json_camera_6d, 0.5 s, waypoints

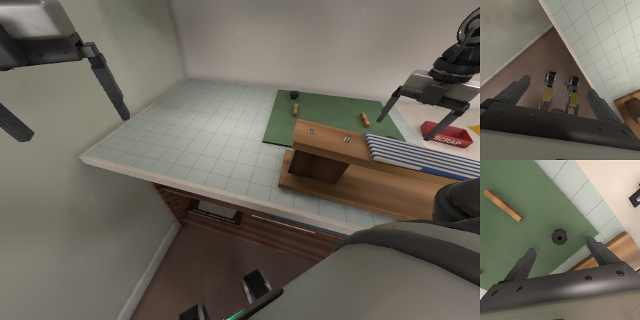R 437 -91 426, 0 69 72, 65 55 -53, 97. L -235 -57 228, 0 69 72, 90 -31 30, 110. Base. Camera 329, 0 -69 -72
{"right": {"position": [0.437, -0.091, 0.426], "rotation": [0.763, -0.466, 0.448, 0.646, 0.552, -0.527], "gripper": 0.097}, "left": {"position": [-0.235, -0.057, 0.228], "rotation": [-0.434, -0.652, 0.622, 0.901, -0.314, 0.299], "gripper": 0.110}, "base": [0.000, 0.000, 0.000]}

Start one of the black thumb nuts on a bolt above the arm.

{"right": {"position": [0.438, -0.084, 0.433], "rotation": [0.763, -0.466, 0.448, 0.646, 0.551, -0.528], "gripper": 0.097}, "left": {"position": [-0.235, -0.057, 0.228], "rotation": [-0.434, -0.652, 0.622, 0.901, -0.314, 0.299], "gripper": 0.110}, "base": [0.000, 0.000, 0.000]}
